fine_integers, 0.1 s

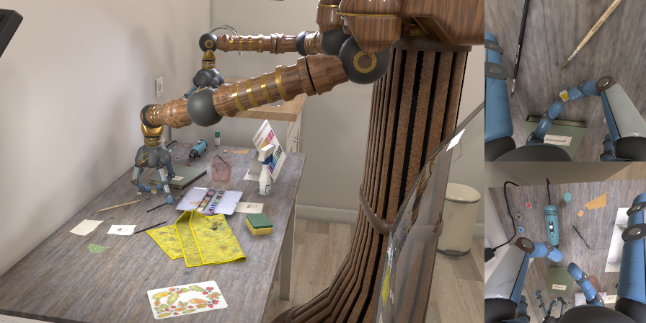R 561 -661 214, 0 0 -100, -55 84 0, 21, tips 0 -20 163, 144 0 160, 0 20 163, -146 0 157. L 715 -209 12, 1 -3 -100, 83 56 -1, 21, tips 0 20 163, 144 0 160, 0 -20 163, -146 0 157. Base. Camera 342 1567 749, 3 -95 -33, -100 -4 3
56087,-66073,21384,8957,-30079,-31,2053,0,-2017,16257,14351,1,15983,-10,1996,16284,-14590,2,15746,71452,-20939,1215,14573,27587,-307,2075,0,2003,16270,14363,-1,15974,-9,-2032,16293,-14621,4,15727,0,0,0

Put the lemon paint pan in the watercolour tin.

56078,-66047,21408,8957,-30081,-39,2048,0,-1994,16189,14742,1,15591,-10,1977,16236,-14642,2,15747,71519,-20928,822,14565,27545,-294,2092,0,2040,16308,14650,-1,15699,-9,-2061,16312,-14662,4,15747,-3,12,4
